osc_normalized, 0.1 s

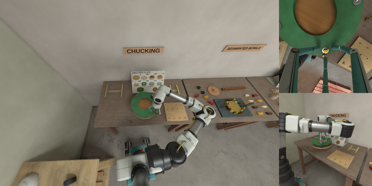R 402 -226 110, 0 0 -100, -14 -99 0, 46, tips 0 -29 199, 26 15 200, -25 15 200. Base. Head -10 58. Camera 88 -21 1007, 52 -9 -85, -17 -98 0

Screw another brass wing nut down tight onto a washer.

[-0.001, 0.007, -0.001, -0.001, 0.001, 0.290, 0.51, 0.000, 0.017, 0.000, -0.017, -0.011, 0.000, 0.018, -0.013, 0.000, 0.000, 0.000, 0.000, 0.000, 0.000]
